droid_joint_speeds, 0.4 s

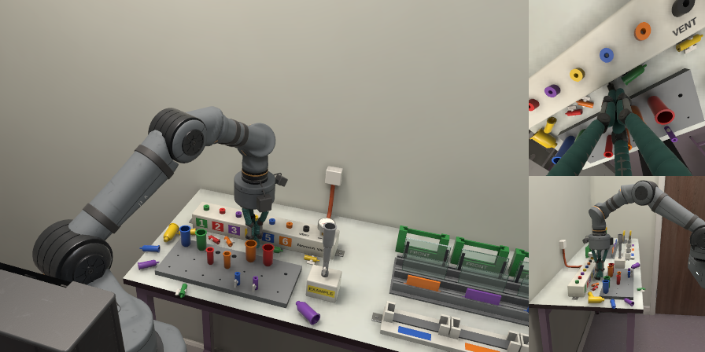R joints -55 79 51 69 -19 70 125, 573 -58 848, 0 1 -100, 20 -98 -1, 2. Torso joints 701. Base. Camera -390 -394 1641, 82 27 -50, 32 -95 2

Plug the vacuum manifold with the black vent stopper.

[0.00, 0.00, -0.02, 0.00, 0.00, 0.01, -0.01, 1.00, 0.000, 0.000, 0.000, 0.000]
